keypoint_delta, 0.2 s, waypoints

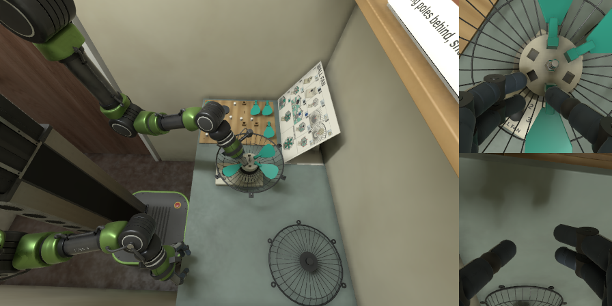R -146 770 36, 34 94 6, -18 0 98, 34, tips 0 -26 146, 12 25 146, -12 25 147. L 48 687 393, 32 92 21, 46 4 -89, 16, tips 0 17 145, 12 -16 147, -12 -16 147. Base. Camera 877, 0 86 51, 100 0 0

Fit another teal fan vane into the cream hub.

R500500500501500496499500505t500500500 L527483544482507508464505507t500500500i500500500m500500500 B500500500
